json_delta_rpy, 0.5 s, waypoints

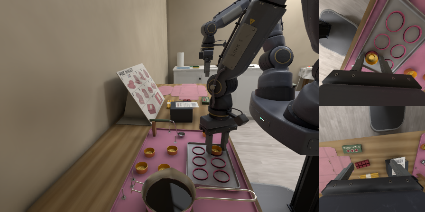R 379 -234 216, 0 0 -100, 0 100 0, 110. L 369 214 27, 0 0 -100, 90 44 0, 45. Base. Camera 455 705 361, 20 -92 -35, -98 -20 -5

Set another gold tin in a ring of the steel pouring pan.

{"right": {"position": {"x": -0.1, "y": 0.2, "z": 0.1}}, "left": {"position": {"x": 7.8, "y": -51.1, "z": 23.6}, "rotation": {"roll": -0.2, "pitch": -0.4, "yaw": 0.0}, "grip": 0.46}, "base": {"forward": 0.0, "left": 0.1, "turn_left": 0.0}}
